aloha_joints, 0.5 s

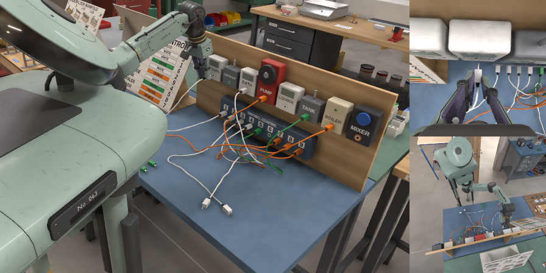R joints -43 114 75 62 -104 -95 -8, 870 62 1067, 31 -9 -95, -30 -95 0, 14. Torso joints 571. Base. Camera -258 -466 1558, 78 35 -52, 44 -90 5
[-0.753, 1.998, 1.312, 1.087, -1.807, -1.654, -0.131, 0.12, 0.571, 0.000, 0.000, 0.000]

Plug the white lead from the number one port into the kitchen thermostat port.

[-0.701, 1.990, 1.326, 1.021, -1.782, -1.643, -0.109, 0.00, 0.571, 0.000, 0.000, 0.000]
